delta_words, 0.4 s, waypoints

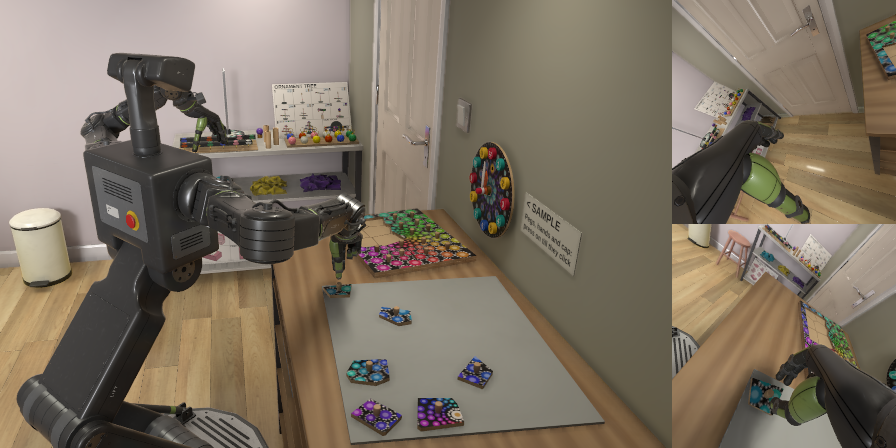R 8 677 1274, 0 100 0, 0 0 100, 25, tips 15 27 125, 24 67 126, 7 67 125, -10 41 66, -21 39 60. L -394 513 1799, 0 100 0, -64 0 -77, 96, tips 15 12 123, 21 -106 124, 4 -106 125, -13 -107 122, -28 -104 102. Base. Camera 748, 0 40 92, 100 0 0

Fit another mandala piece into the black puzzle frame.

R down 40t500500500i500500500m500500500r500500500l500500500 L tipaway 0 B500500500
